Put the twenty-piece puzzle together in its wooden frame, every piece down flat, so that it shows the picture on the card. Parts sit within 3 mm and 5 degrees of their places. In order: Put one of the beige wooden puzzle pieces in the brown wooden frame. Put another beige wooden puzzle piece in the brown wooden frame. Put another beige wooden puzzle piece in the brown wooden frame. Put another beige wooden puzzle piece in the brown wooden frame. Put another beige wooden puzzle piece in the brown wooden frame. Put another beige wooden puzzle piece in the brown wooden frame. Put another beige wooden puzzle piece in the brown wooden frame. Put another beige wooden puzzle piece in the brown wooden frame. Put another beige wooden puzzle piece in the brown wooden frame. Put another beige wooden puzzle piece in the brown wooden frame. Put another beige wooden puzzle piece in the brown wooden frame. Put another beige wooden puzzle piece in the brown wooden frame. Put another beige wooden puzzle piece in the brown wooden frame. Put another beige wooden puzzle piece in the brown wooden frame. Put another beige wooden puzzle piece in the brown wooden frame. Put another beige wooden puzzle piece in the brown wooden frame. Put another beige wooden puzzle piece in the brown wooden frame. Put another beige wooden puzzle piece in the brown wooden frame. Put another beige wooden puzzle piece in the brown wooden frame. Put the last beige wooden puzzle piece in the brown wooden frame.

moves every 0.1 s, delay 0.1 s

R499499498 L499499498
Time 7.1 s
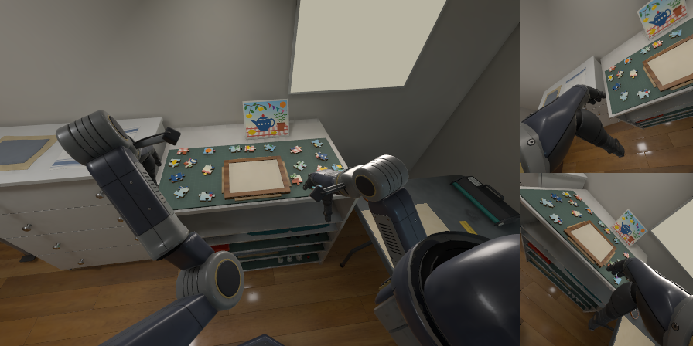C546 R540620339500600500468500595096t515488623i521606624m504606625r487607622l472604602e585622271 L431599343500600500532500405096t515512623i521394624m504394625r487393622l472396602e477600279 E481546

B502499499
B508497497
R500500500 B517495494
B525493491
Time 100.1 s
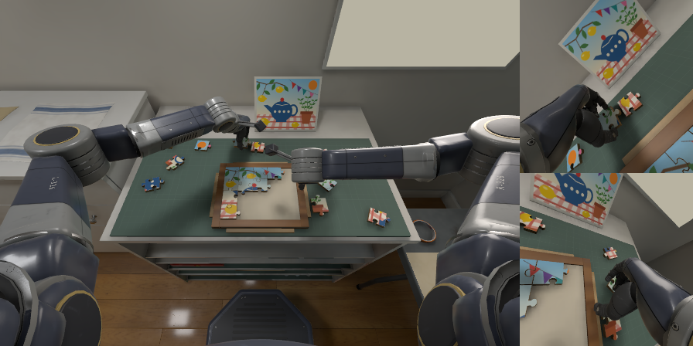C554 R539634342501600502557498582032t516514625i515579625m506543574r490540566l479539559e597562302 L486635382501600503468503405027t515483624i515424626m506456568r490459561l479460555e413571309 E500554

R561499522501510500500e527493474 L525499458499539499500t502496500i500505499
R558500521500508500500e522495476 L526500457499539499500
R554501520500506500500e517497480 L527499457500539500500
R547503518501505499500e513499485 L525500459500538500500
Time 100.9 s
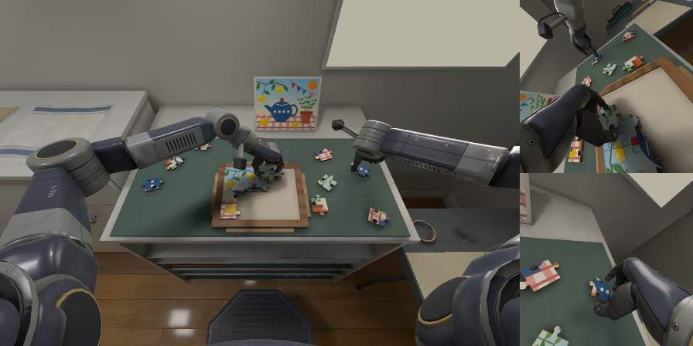C554 R584637359502600502572497569032t516514625i515579625m506543574r490540566l479539559e613558284 L507635347503600501401503488028t516483625i515425625m506456568r490459561l479460555e413578308 E500554

R506504501 L508506485500513500500
R503503500 L505505490499509500500
R501501500 L503504494499505500500
R500500499 L501503496500502500500
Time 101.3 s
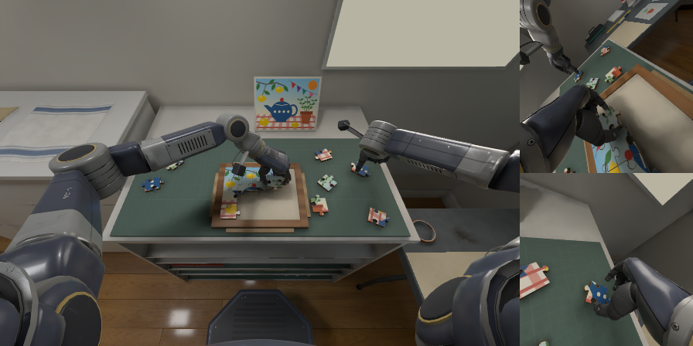C554 R588639360502600501573498569032t516514625i515579625m506543574r490540566l479539559e614560283 L511638340502600500401502511027t516483625i515425625m506456568r490459561l479460555e417581309 E500554

L500502498500501499500
hold
hold
hold
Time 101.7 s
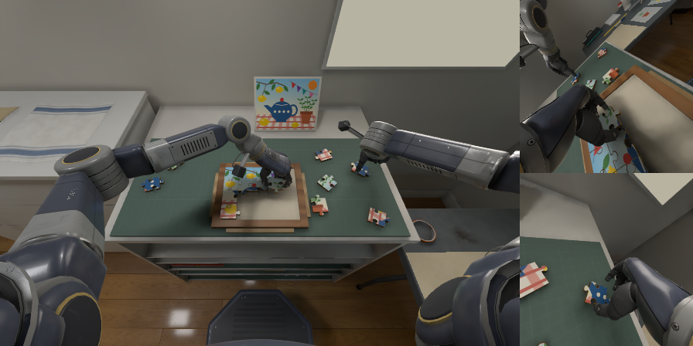C554 R589639360502600502573498569032t516514625i515579625m506543574r490540566l479539559e614560283 L512639339503600499401503513027t516483625i515425625m506456568r490459561l479460555e418582308 E500554

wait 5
R498499499 L497500499
hold
R498499499
hold
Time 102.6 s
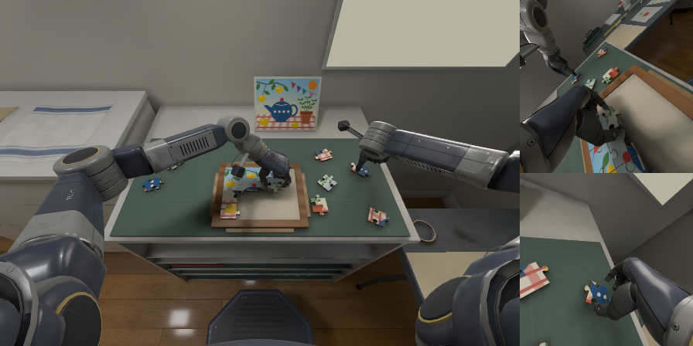C554 R588639360502600502573498568032t516514625i515579625m506543574r490540566l479539559e614560283 L511639340503600499401503513027t516483625i515425625m506456568r490459561l479460555e417583308 E500554

hold
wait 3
R499504499
R499509499 L499499499501501500500
R499510499500499500500 L499500499
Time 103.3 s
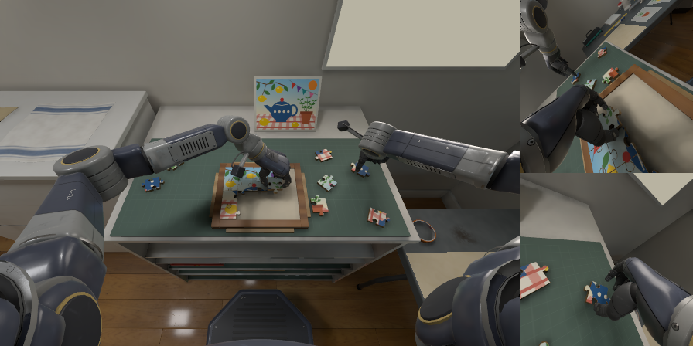C554 R588640360502600502573498569032t516514625i515579625m506543574r490540566l479539559e614560283 L511639340503600499401503513027t516483625i515425625m506456568r490459561l479460555e418583308 E500554

R499509500
R500507500e497503504 L499501499
R499505499
L499501499
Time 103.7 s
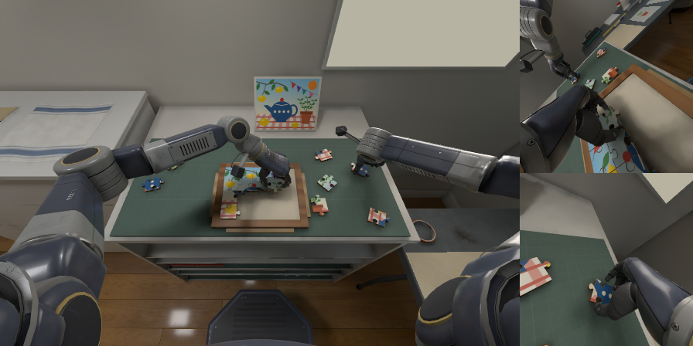C554 R588645361502600501572498569032t516514625i515579625m506543574r490540566l479539559e613563284 L511640340503600500401503514027t516483625i515425625m506456568r490459561l479460555e418583308 E500554

R499501499
hold
hold
Rt499500500
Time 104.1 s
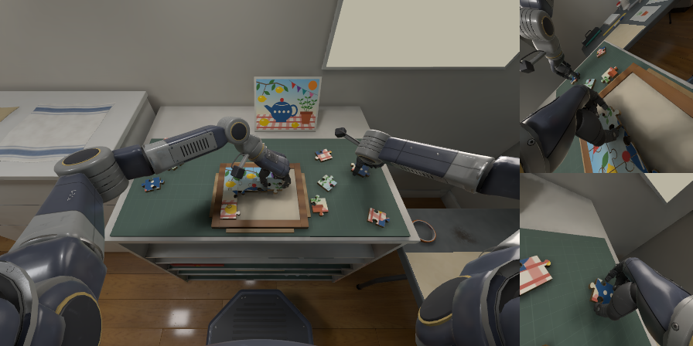C554 R588646361502600502572498569032t515514625i515579625m506543574r490540566l479539559e613563284 L511640340503600500401503514027t516483625i515425625m506456568r490459561l479460555e418583308 E500554

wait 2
Rt500505500i500495500 Lt500498500i500502500
Lt500501500i500501500
Ri500495500 Lt500502500i500498500
Rt500501500i500499500 Lt500503500i500497500
Rt500504499i501496499m500500499r500501499l500500499 Li500497500
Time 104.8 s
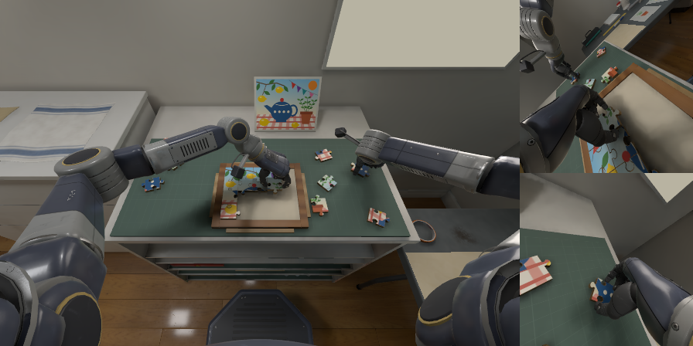C554 R588646361502600501572498569028t515517625i515576625m506543574r490540566l479539559e613563284 L511640340503600500401503514030t516485625i515424626m506456568r490459561l479460555e418583308 E500554

Rm500500497r500500498l501500498 Lm500500502r500500501l500500501
Rt500505499i500495499r500500497l501500497 Li500499500m500500504r500500502l500500502
Ri500496500m500500497r500500497 Li500499500
Rm500500497l500501498 Lr500500502
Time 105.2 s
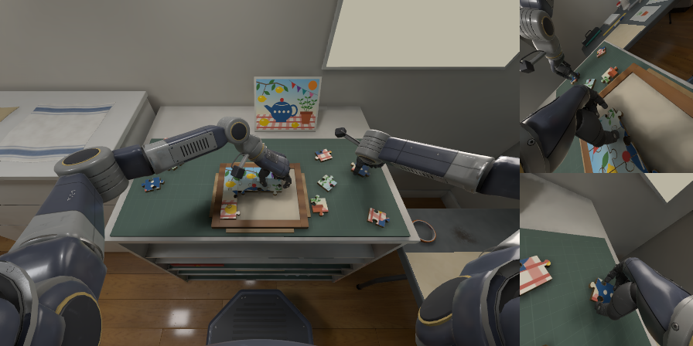C554 R588646361502600501572498569027t515517624i515575625m506543571r490540563l479539557e613563284 L511640340503600500401503514032t516486625i515421626m506456571r490459562l478460557e418583308 E500554

Rr500501498 Lm500500501r500500502l500501501
Lt499499500m500500501
Lm500500502r500500502l500500501
Ll501500501
R499495499 L499498499r500501501
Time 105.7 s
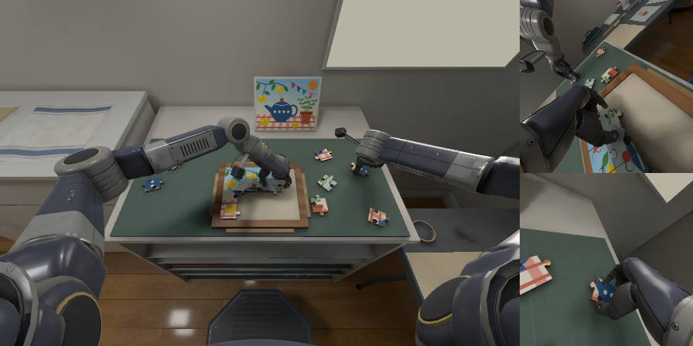C554 R588646361502600502572498569027t515518624i515576625m506543569r490541561l479540556e613563284 L511640340503600500401503514032t515486625i515421626m506456574r490459565l478460558e418583308 E500554

R499488498 L499494499
R497483498 L497491499500499500500l500500501
R493481497500499500500 L493490499500497500500e494493500
R485481495500497500500 L485490500500492500500e484490496
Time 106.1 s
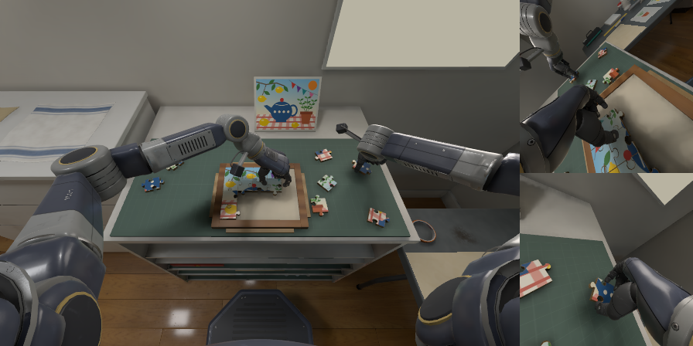C554 R588642360502600502572498569027t515518624i515576625m506543569r490541561l479540556e614561283 L511638340503600500401503513032t515486625i515421626m506456574r490460566l479461559e417582308 E500554

R474485491500495500500e497491506 L474492500500485500500
R461489487500493500500e493494511 L461494501500478500500
R448493484500491500500e488499517 L448496502500472500500
R441497482500489499500e484502522 L441498502500467500500
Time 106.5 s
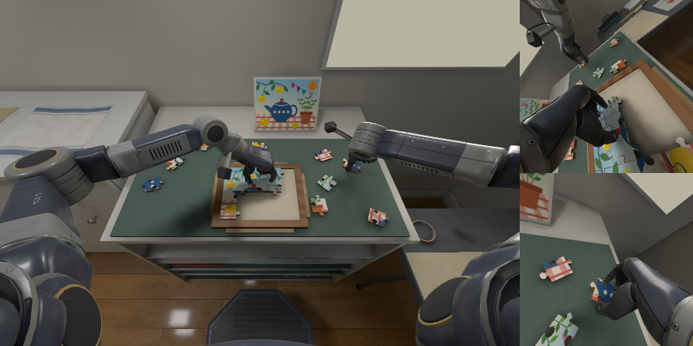C554 R574635356501600502566498575027t515518624i515576625m506543569r490541561l479540556e612558285 L497635341503600501401503485032t515486625i515421626m506456574r490460566l479461560e405578303 E500554

R439499481500489500500e479505525 L439500502500465500500
R439499481500489500500e474508527 L438500502500465500500
R439500480500488500500e470508528 L439499502500465500500e470499455
R439501480500488500500e466508529 L439500502499465500500e477506456
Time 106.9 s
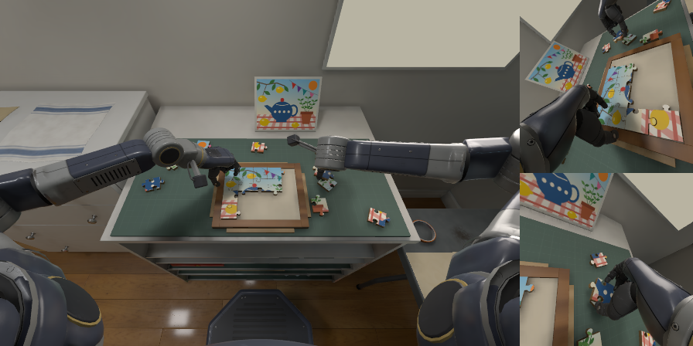C554 R547634348502600502551497586027t515518624i515575625m506543569r490541561l479540556e604560296 L469634342502600502423503437032t515486625i515421626m506456574r490460566l479461560e385573285 E500554

R439500481500489500500e461508528 L439500502499464500500e483508459
R438499481500489501500e457508526 L439499503500464501500e488509462
R439500480500489501500e454509523 L439500503500465501500e493511466
R442500481500489500500e453509519 L441501503500466500500e496511472
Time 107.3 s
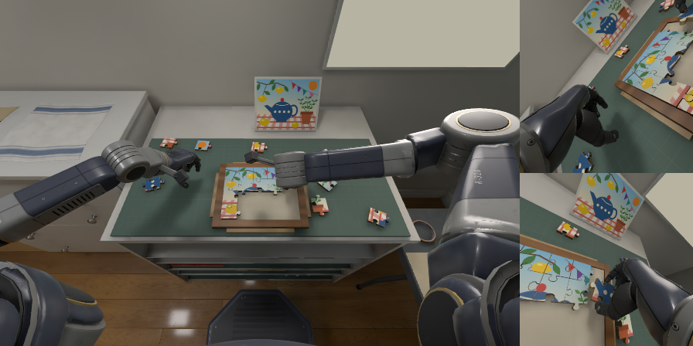C554 R522634341501600503537497593027t515518624i515575625m506543569r490541561l479540556e587563309 L445634344501600503461503408032t515486625i515421626m506456574r490460566l479461560e377576265 E500554

R445502482500489500500e454509515 L445502503500468500500
R453503485500491501500e459507510 L453503502499472501500
R462505488500493501500e467507506 L462505502499477501500
R472506490499494501500e475506503 L472506502500482501500
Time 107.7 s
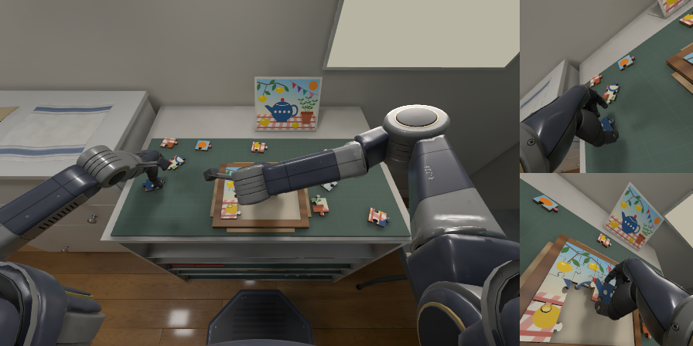C554 R496636333501600503521497598027t515518624i515575625m506543569r490541561l479540556e567566316 L419636345500600503513503401032t515486625i515421626m506456574r490460566l479461560e376581254 E500554

R481506493500496500500 L481506501500488501500
R489505495500497500500 L488505500500492500500
R494504497 L493504499500495500500
R497503498 L497502499
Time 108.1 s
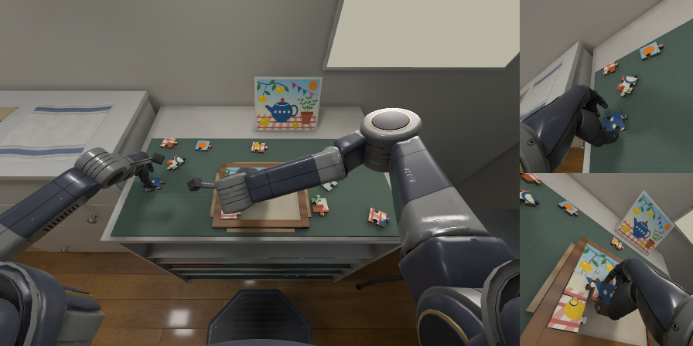C554 R488639331501600502515498599027t515518624i515575625m506543569r490541561l479540556e558569317 L410639346500600503530503405032t515486625i515421626m506456574r490460566l479461560e377584252 E500554

L500501499
L501501499
R501500499 L501500499
hold
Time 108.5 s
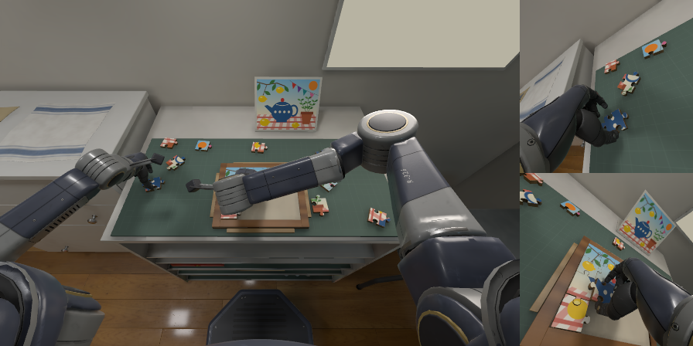C554 R487639331501600502515498599027t515518624i515575625m506543569r490541561l479540556e557569317 L410639346500600503531503405032t515486625i515421626m506456574r490460566l479461560e377585252 E500554

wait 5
R502500499 L502499499
R503500499 L503499499
hold
R501499499
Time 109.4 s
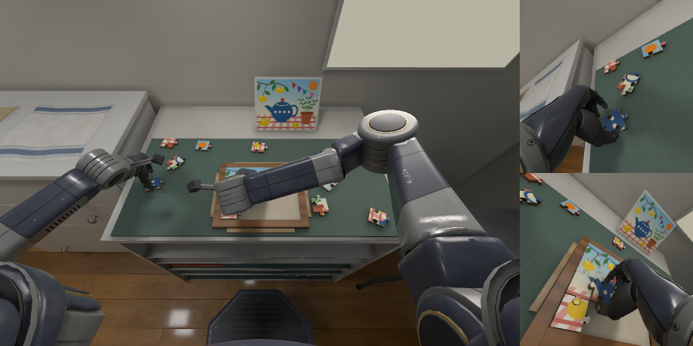C554 R487640331501600502515498599027t515518624i515575625m506543569r490541561l479540556e558570317 L410639346500600503530503405032t515486625i515421626m506456574r490460566l479461560e377585252 E500554

hold
hold
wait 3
R501499499501499500500 L500504499
R501500499501497500500 L500509499500499501500
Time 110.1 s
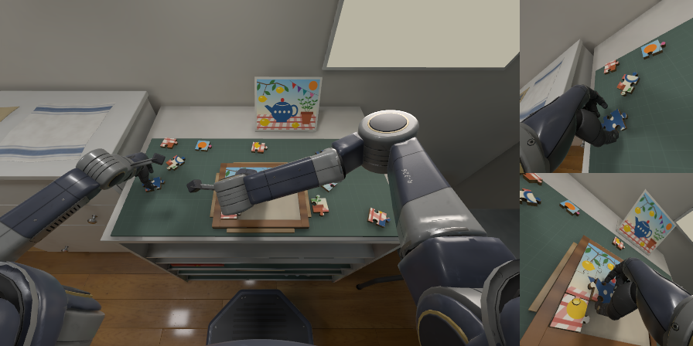C554 R487640331501600502515498599027t515518624i515575625m506543569r490541561l479540556e558570317 L410639346500600503530503405032t515486625i515421626m506456574r490460566l479461560e377585252 E500554

L501511499
R501500499500499500500 L502510499500500500500
R501501499 L501507499
R501502499 L500504499
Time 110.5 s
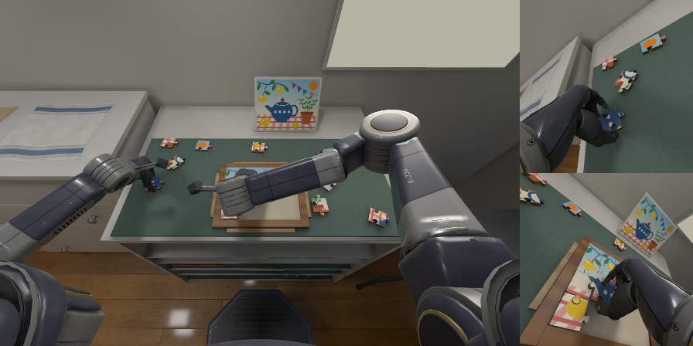C554 R487640330501600503512497599027t515518624i515575625m506543569r490541561l479540556e558569317 L410644346499600502531503405032t515486625i515421626m506456574r490460566l479461560e378588252 E500554

L500502499
R501501499 L501501499
hold
hold
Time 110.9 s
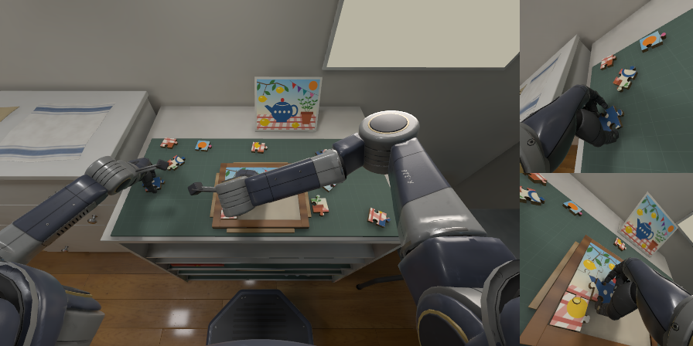C554 R487641331501600503512497599027t515518624i515575625m506543569r490541561l479540556e558570317 L410646346499600503531503405032t515486625i515421626m506456574r490460566l479461560e378589251 E500554

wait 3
Rt500502500i500498500 Lt500495500i500505500
Rt500499500i500499500
Rt500498500i500502500 Lt500494500i500505500
Rt500497500i500503500 Lt500499500i500502500
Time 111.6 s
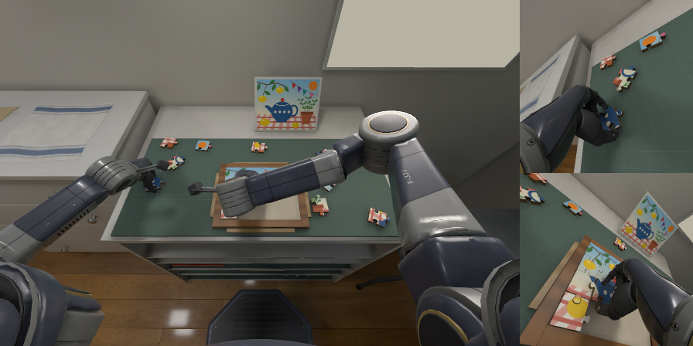C554 R487641331501600503512497599028t515517624i515576625m506543569r490541561l479540556e558570317 L410646346499600503531503405028t515483625i515424626m506456574r490460566l479461560e378589251 E500554

Lt501496499i501505499m500500499r500499499l500500499
Rt500499500 Lm500500497r500500497l500500497
Ri500502500 Lt500494499i500506499
Lm500500497r500500497
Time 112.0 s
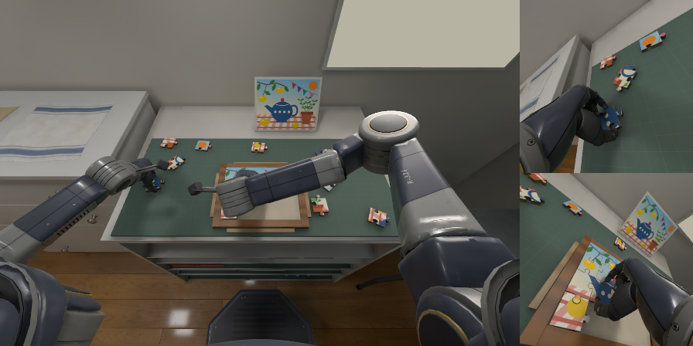C554 R487641331501600503512497599031t515514624i515578625m506543569r490541561l479540556e558570317 L410646346499600503531503405027t515483625i515425625m506456573r490460565l478460559e378589251 E500554

Lm500500497l501500498
Lr500499498
Ri500501500
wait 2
R501496499
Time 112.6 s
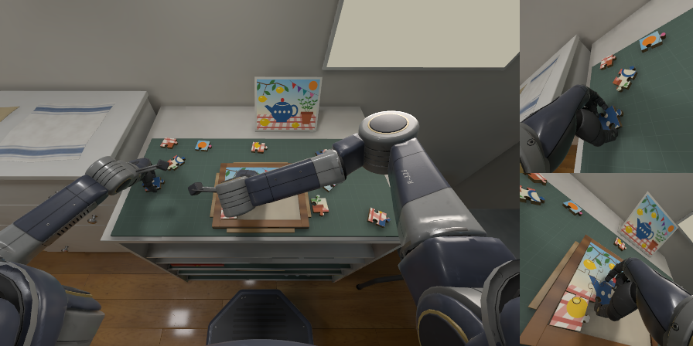C554 R487641331501600503512497599032t515514624i515579625m506543569r490541561l479540556e558570317 L410646346499600503531503405027t515482625i515425625m506456569r490459561l479460555e378589251 E500554

R502491499 L501498499
R505486499m500500502r500500502l500500501e505491501 L501492499
R510483498500501500500m500500504l500499502e510488501 L501485499
R520479496500503500500m500500504r500499503l500499503e517489499 L505481498500498500500
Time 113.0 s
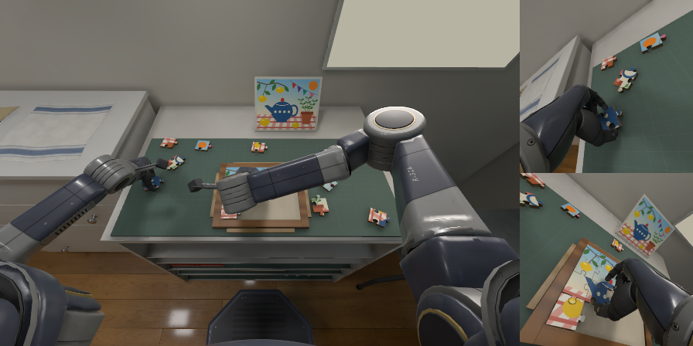C554 R489636330501600503513497599032t515514624i515579625m506543570r490541562l479540556e559568317 L410643346499600503531503405027t515482625i515425625m506456569r490459561l479460555e378588251 E500554

R532474495500504500500m500500503r500500502e530485497 L511480497500496500500
R545472492500506501500m500500502r500500502l500500502e541483492 L522483496500492500500e503499519
R556472490500507500500r500500502e550482486 L533487494500487500500e508504529
R561476490499508500500e555483479 L547491492500481501500e518514544
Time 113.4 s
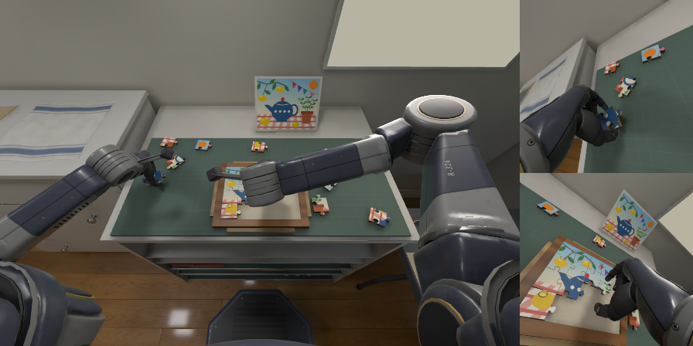C554 R505625328500600503520497598032t515514624i515580625m506543574r491541565l478539559e572561315 L417636345499600503540503408026t515482625i515425625m506456569r490459561l479460555e378586256 E500554

R563482490499508500500e556486472 L557496491500477500500e531521558
R563487491500508499500e556487464 L562498490500475500500e544522564
R561493490500508499500e553489458 L562500490499475501500e555522563
R552498490500507500500e545492457 L555500490499478501500e553510554
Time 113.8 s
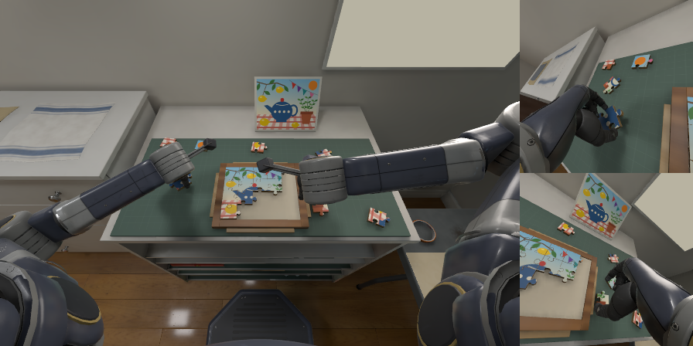C554 R532617324501600503532497595032t515514624i515580625m506543574r491540566l478539559e597554302 L441634341499600503569503428026t515482625i515425625m506456569r490459561l479460555e390594278 E500554

R543502492500506500500e535494460 L547501491499481500500e539474555
R540504493500506500500e530495459 L542500492500482500500e535446558
R547508492500506500500e531496448 L547499492500479500500e551441556
R556514491500507499500e530496436 L557499490499476500500e568453544
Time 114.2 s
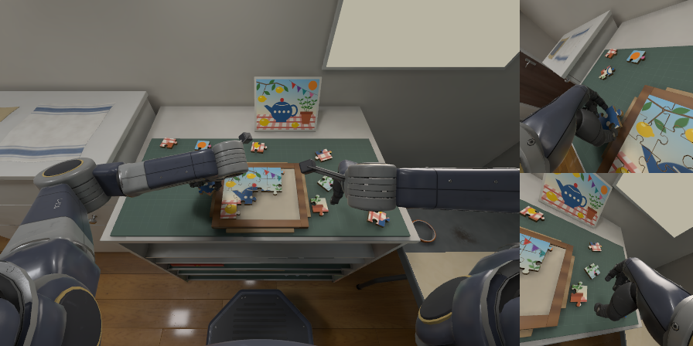C554 R552619320501600503541497591032t515514624i515580625m506543574r491540566l478539559e614551283 L462635337497600502588503452026t515482625i515425625m506456569r490459561l479460555e410585303 E500554

R558520490500508500500e523498436 L560500489499476500500e571470529
R554524490500507500500e515501442 L556502490500477499500e566481516
R544525492500506500500e508505456 L545504492500481499500e554486507
R533524494500505500500e504508469 L534505494499485499500e544487502
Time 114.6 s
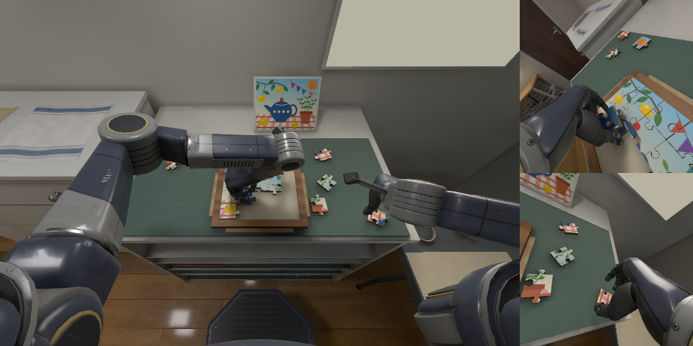C554 R576629316501600502551498586032t515514624i515580625m506543574r491540566l478539559e624550255 L487635333496600501599504486026t515482625i515425625m506456569r490459561l479460555e439570317 E500554

R523520495501504499500e502509481 L523506496500489499500e532490500
R516516497 L516506497500493499500e524493499
R510512498500501500500 L510505498500496499500e516494499
R505508498500501500500 L505504498500497499500e508498499
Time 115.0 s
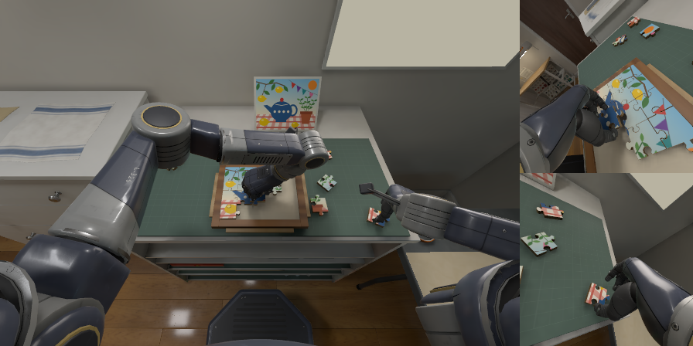C554 R587637315501600502555497584032t515514624i515580625m506543574r491540566l478539559e626554244 L498638332497600500600503501026t515482625i515425625m506456569r490459561l479460555e455566317 E500554

R502504498 L502502498e507497500
R500501499 L500501499e506495500
hold
R499500499 L499500499
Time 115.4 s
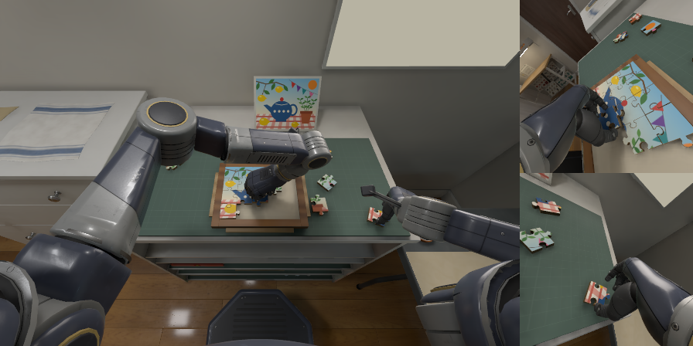C554 R588639315502600503555497583032t515514624i515580625m506543574r491540566l478539559e626555243 L499639332497600500600503503026t515482625i515425625m506456569r490459561l479460555e458564317 E500554

R499500499
hold
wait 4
R498499499 L497499499
R497499499
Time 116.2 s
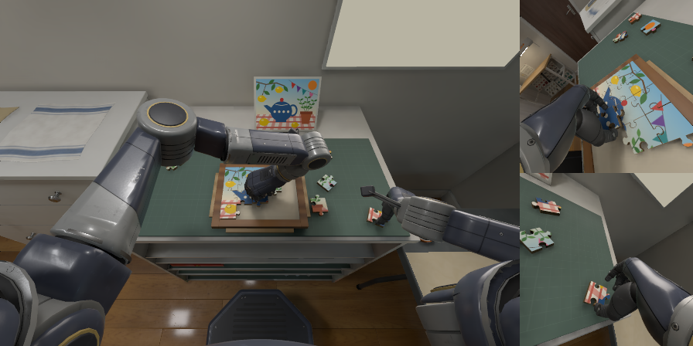C554 R588639315502600503555497583032t515514624i515580625m506543574r491540566l478539559e626555243 L499639331498600500600502503026t515482625i515425625m506456569r490459561l479460555e458564317 E500554

L498500499
hold
hold
hold
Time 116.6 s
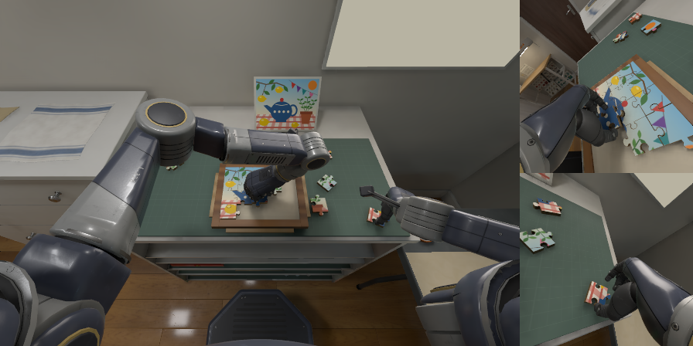C554 R588639315501600503555497583032t515514624i515580625m506543574r491540566l478539559e626556244 L498639331498600500600502503026t515482625i515425625m506456569r490459561l479460555e458564317 E500554

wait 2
R499504499
R499509498 L499499500e504494500
R499511499 L499500500e506492500
R500510499 L500501499e506495500
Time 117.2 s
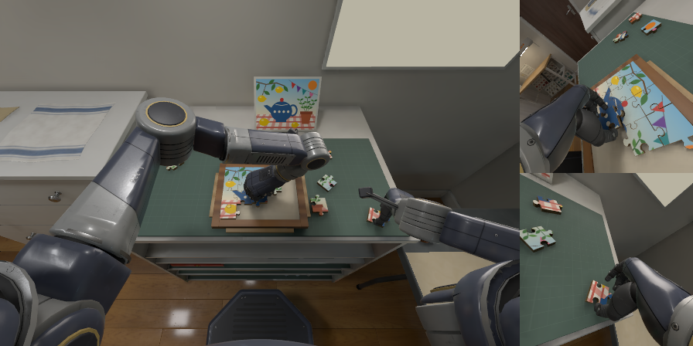C554 R588641315501600503555497583032t515514624i515580625m506543574r491540566l478539559e626557244 L498639332497600500600503503026t515482625i515425625m506456569r490459561l479460555e458563317 E500554

R500507499 L500501499e503498499
R499504499 L499501499e503501500
R498502499 L498502499
R499501499
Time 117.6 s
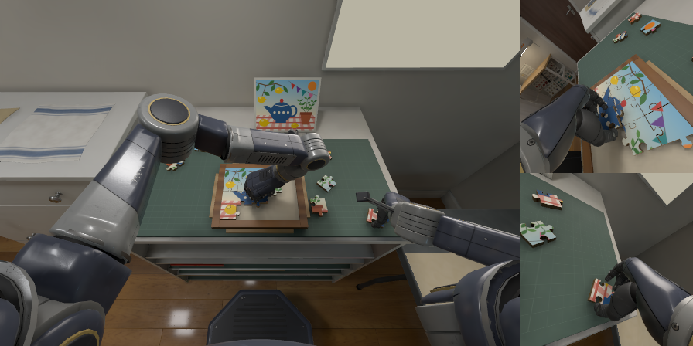C554 R588645315502600503555497583032t515514624i515580625m506543574r491540566l478539559e625561244 L499640332497600500600503503026t515482625i515425625m506456569r490459561l479460555e459562317 E500554

hold
Lt499495499i501505500m500500499
L499500499
hold
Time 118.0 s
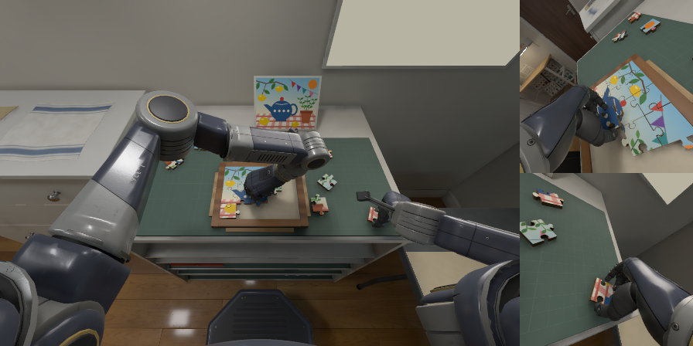C554 R588645315501600503555497583032t515514624i515580625m506543574r491540566l478539559e626560244 L499639332497600500600503503026t514482624i515425625m506456569r490459561l479460555e459560317 E500554

L499500499
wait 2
Rt500505500i500495500 Lt500498500i500503500
Lt500501500i500501500
Ri500495500 Lt500502500i500498500
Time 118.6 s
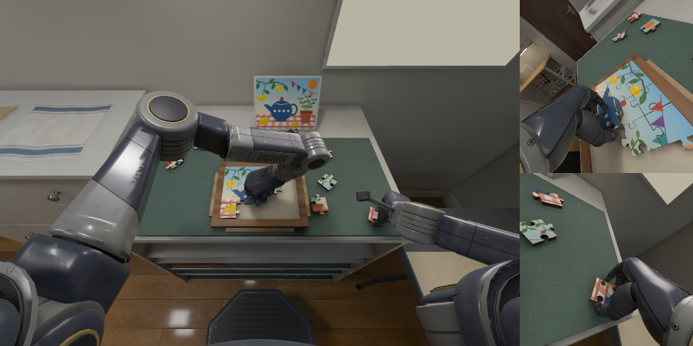C554 R588645315501600503555497583031t515515624i515579625m506543574r491540566l478539559e626560244 L499639332497600500600503503026t514482624i515425626m506456568r490459561l479460555e459561317 E500554

Rt501500500i500499500 Lt500502500i500497500
Rt500504500i500496500m500500499r499500499l501500499 Lt500503500i500496500
Rm500500497r500500497l501500497
Ri500495499 Lt500501500i500497500
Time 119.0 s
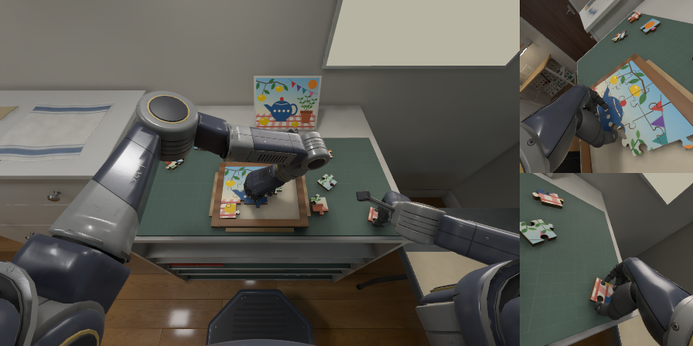C554 R588645315501600503555497583028t515517624i515576625m506543574r490540566l479539559e626560244 L499640332497600500600503503030t514485624i515423626m506456568r490459561l479460555e459561317 E500554

Rt500506499m500500497r500500497
Ri501495499m500500497l500501498 Li500498500
Rr499501498
hold
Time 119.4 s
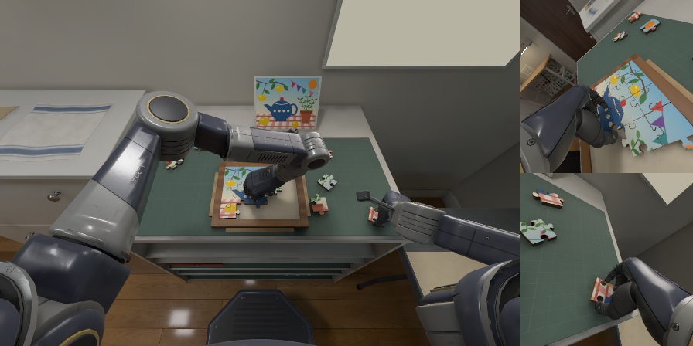C554 R588645315501600502555497583027t515518624i515575625m506543570r490540562l479540556e626560244 L499640332497600500600503503033t513486624i515421626m506456568r490459561l479460555e459561317 E500554

hold
R499492499 L499496499
R498485499 L499492500e503490500
R495479499e500493502 L496489504500502500500t501500500m500500502r500500502l500500502e502483500
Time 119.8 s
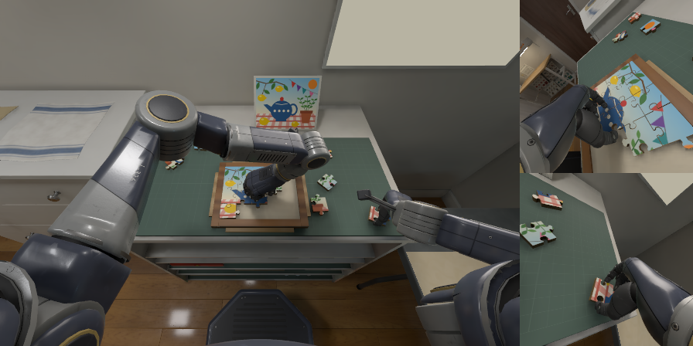C554 R588643315501600503555497583027t515518624i515575625m506543569r490541561l479540555e626559244 L499639332497600500600503503033t513486624i515420626m506456568r490459561l479460555e459560317 E500554

R491475499e499482506 L493489510500505500500i500501500m500500504e498484501
R482472499500499500500 L486491523500511500500m500500505e490488501
R471470501500497500500 L479492537500518500500t501500500m500500504r500500502l500500502e484489502
R459471501499494500500 L470495549500526500500
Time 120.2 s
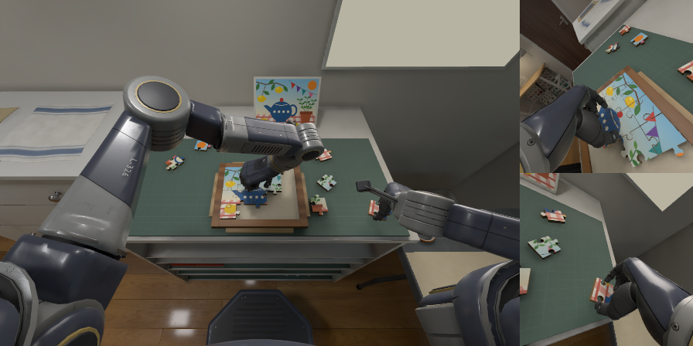C554 R582632315502600503554497584027t515518624i515575625m506543569r490541561l479540555e625553247 L494635340497600500599503490033t514486624i515420626m506457572r490459563l479460557e457554318 E500554

R451472501500490500500e492495541 L463498557500532499500r500500502
R447476500500485500500e489494544 L460499557500534500500m500500501r500500502l500500501
R445481500500482500500e485496547 L459498553501535500500
R445486500500479500500e483497546 L460498547501536499500
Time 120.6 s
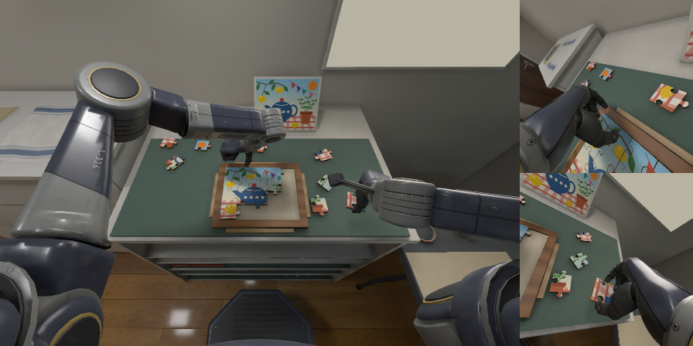C554 R560621316501600503538497592027t515518624i515575625m506543569r490541561l479540555e623550263 L479635365497600500583502445032t515486624i515420626m506457574r490459566l479461559e443550318 E500554

R445490500500475500500e481499541 L459499541501537499500
R445494500500471500500e481500535 L459499535501537500500
R445498500500469500500e482500531 L460500529501536499500
R446503501500466501500e482501526 L462500522501534499500
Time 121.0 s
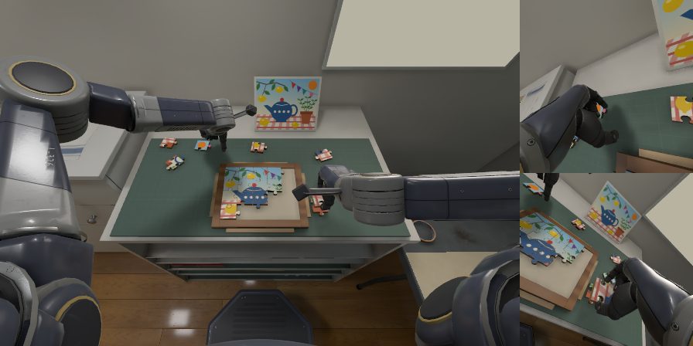C554 R536617316501600503498497600027t515518624i515575625m506543569r490541561l479540555e614549282 L461634383498600501541502409032t515486624i515420626m506457574r490459566l478461559e423545313 E500554

R446507501500463501500e482502523 L465501515501531499500
R447512501500459501500e482502521 L472504509501525499500
R447517501500457501500e477500523 L478506505501520499500
R450521501500457501500e470495526 L484506503501515499500
